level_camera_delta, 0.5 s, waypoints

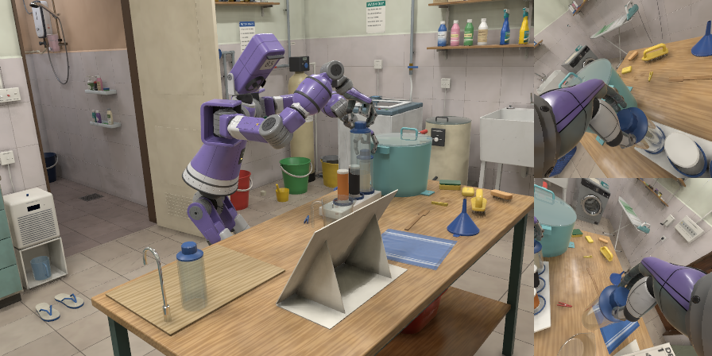R 324 322 1749, 0 100 -1, 100 0 7, 37, tips 15 21 124, 24 72 125, 6 73 125, -10 42 56. L 410 510 2096, 0 100 -1, -99 0 -14, 56, tips 15 -11 124, 24 -82 125, 6 -82 125, -10 -41 66. Base. Camera 742, -2 28 96, 100 5 0

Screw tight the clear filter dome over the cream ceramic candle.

R500499500500500500486t501517496i499491498m500491497r500499500 L499500501501407500496t500496500i500503500m500502501r500500500 B500500500
